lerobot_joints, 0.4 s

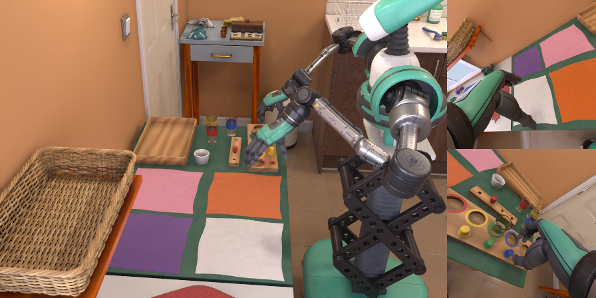R joints 60 76 -79 135 29 -67 70, 416 -232 882, 4 -8 -100, 100 1 4, 38, tips 15 20 124, 24 73 125, 6 73 125, -10 40 66, -21 39 59. L joints 27 77 -11 135 55 -89 61, 425 305 1035, 0 0 -100, -95 -30 0, 96, tips 15 12 123, 21 -106 124, 4 -106 125, -13 -107 122, -28 -104 102. Torso joints 276. Base. Camera 437 1499 1782, 8 -85 -52, -99 -10 1
{"right_j1.pos": 59.8, "right_j2.pos": 75.6, "right_j3.pos": -78.7, "right_j4.pos": 134.7, "right_j5.pos": 28.5, "right_j6.pos": -66.8, "right_j7.pos": 70.0, "right_grip.pos": 40, "right_thumb_x.pos": 14.8, "right_thumb_y.pos": 20.0, "right_thumb_z.pos": 124.2, "right_index_x.pos": 23.7, "right_index_y.pos": 72.9, "right_index_z.pos": 125.4, "right_middle_x.pos": 5.8, "right_middle_y.pos": 73.3, "right_middle_z.pos": 125.3, "right_ring_x.pos": -10.1, "right_ring_y.pos": 39.9, "right_ring_z.pos": 65.9, "right_little_x.pos": -21.2, "right_little_y.pos": 38.7, "right_little_z.pos": 59.4, "left_j1.pos": 26.7, "left_j2.pos": 76.7, "left_j3.pos": -11.4, "left_j4.pos": 134.9, "left_j5.pos": 55.0, "left_j6.pos": -89.2, "left_j7.pos": 61.2, "left_grip.pos": 100, "left_thumb_x.pos": 15.0, "left_thumb_y.pos": 12.0, "left_thumb_z.pos": 123.1, "left_index_x.pos": 21.1, "left_index_y.pos": -105.6, "left_index_z.pos": 124.2, "left_middle_x.pos": 4.0, "left_middle_y.pos": -106.2, "left_middle_z.pos": 125.3, "left_ring_x.pos": -12.6, "left_ring_y.pos": -106.9, "left_ring_z.pos": 121.5, "left_little_x.pos": -28.1, "left_little_y.pos": -104.4, "left_little_z.pos": 102.2, "t1.pos": 276.0, "forward.pos": 0.0, "left.pos": 0.0, "turn_left.pos": 0.0}

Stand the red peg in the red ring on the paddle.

{"right_j1.pos": 63.7, "right_j2.pos": 63.9, "right_j3.pos": -75.4, "right_j4.pos": 127.2, "right_j5.pos": 34.7, "right_j6.pos": -72.6, "right_j7.pos": 67.3, "right_grip.pos": 40, "right_thumb_x.pos": 14.9, "right_thumb_y.pos": 19.9, "right_thumb_z.pos": 124.1, "right_index_x.pos": 23.7, "right_index_y.pos": 72.5, "right_index_z.pos": 125.6, "right_middle_x.pos": 5.8, "right_middle_y.pos": 73.7, "right_middle_z.pos": 125.4, "right_ring_x.pos": -10.1, "right_ring_y.pos": 39.9, "right_ring_z.pos": 66.1, "right_little_x.pos": -20.9, "right_little_y.pos": 38.7, "right_little_z.pos": 59.4, "left_j1.pos": 26.6, "left_j2.pos": 76.8, "left_j3.pos": -11.4, "left_j4.pos": 135.0, "left_j5.pos": 55.0, "left_j6.pos": -89.2, "left_j7.pos": 61.2, "left_grip.pos": 100, "left_thumb_x.pos": 15.0, "left_thumb_y.pos": 12.0, "left_thumb_z.pos": 123.1, "left_index_x.pos": 21.1, "left_index_y.pos": -105.6, "left_index_z.pos": 124.2, "left_middle_x.pos": 4.0, "left_middle_y.pos": -106.2, "left_middle_z.pos": 125.3, "left_ring_x.pos": -12.6, "left_ring_y.pos": -106.9, "left_ring_z.pos": 121.5, "left_little_x.pos": -28.1, "left_little_y.pos": -104.4, "left_little_z.pos": 102.2, "t1.pos": 275.9, "forward.pos": 0.0, "left.pos": -0.1, "turn_left.pos": 0.0}
